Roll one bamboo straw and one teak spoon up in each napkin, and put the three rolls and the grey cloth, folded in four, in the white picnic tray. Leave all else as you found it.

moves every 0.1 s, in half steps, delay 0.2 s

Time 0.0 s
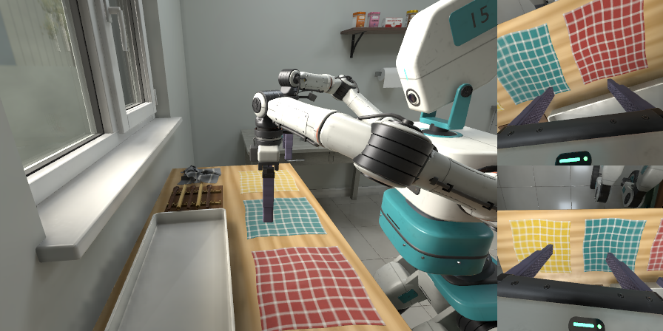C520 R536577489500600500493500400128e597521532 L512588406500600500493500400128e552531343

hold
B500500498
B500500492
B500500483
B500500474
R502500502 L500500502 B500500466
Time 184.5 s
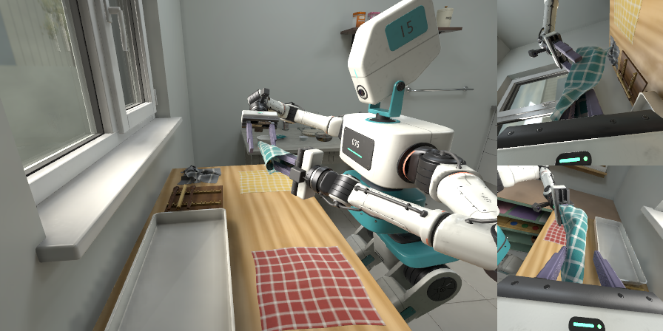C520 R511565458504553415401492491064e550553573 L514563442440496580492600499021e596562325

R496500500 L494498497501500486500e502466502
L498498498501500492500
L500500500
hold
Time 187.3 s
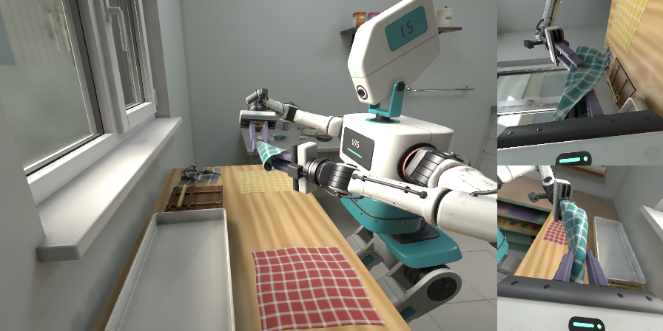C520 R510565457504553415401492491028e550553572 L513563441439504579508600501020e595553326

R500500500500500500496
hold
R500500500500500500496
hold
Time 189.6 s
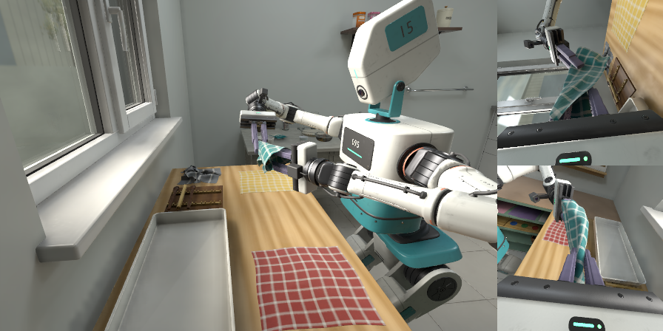C520 R510565457504553415401492490017e549553572 L513563441439504579508600501032e595553326

L514500483499500512504
L516500481499500512500
L516502481499500512500
L514502481499500512500
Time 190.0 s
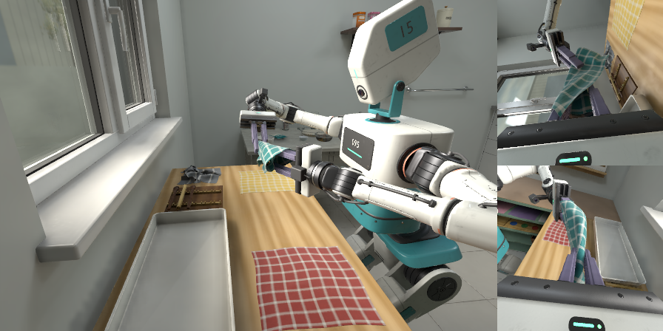C520 R510565457504553415401492490017e549553572 L515563439439501579502600500036e600558324

L511502485499500512500
L511502487499500510503
L507502485499500510500
Re502494500 L507504485499502510500e522502500
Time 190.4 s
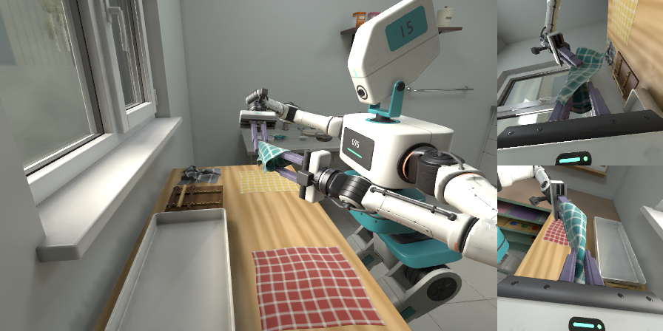C520 R510565457504553415401492490017e549553572 L518564435439496579493600499036e606565323

L509504485501502510500
L520510484501504514500
L521516486499504512500
L515508489497502508500
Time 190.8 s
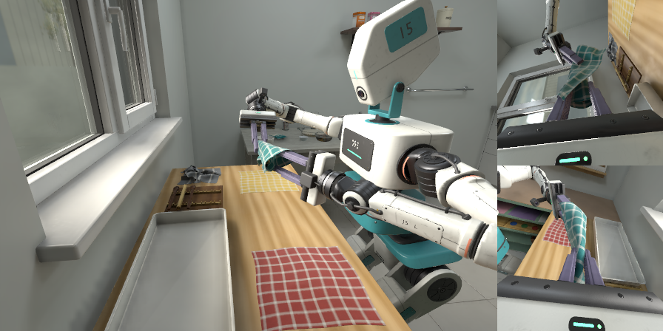C520 R510564457504552415401491490017e550552572 L519563431438493578486599498039e611567322

L507502495500502504500
hold
hold
hold
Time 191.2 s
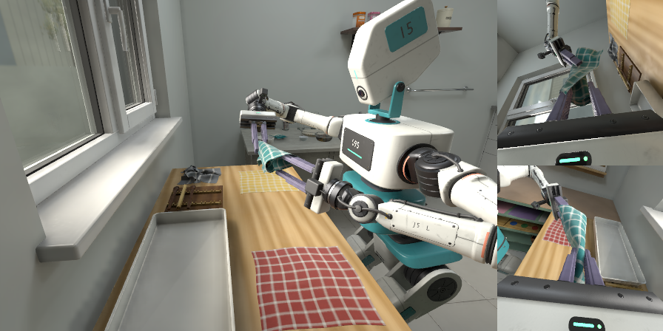C520 R510565457504553415401492490017e550553572 L522565429440489579480598498039e615565322

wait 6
R500500500500500496500
R500500500501500492500
R500500500501500486500 L500500500500500502500
R502500500502500480500
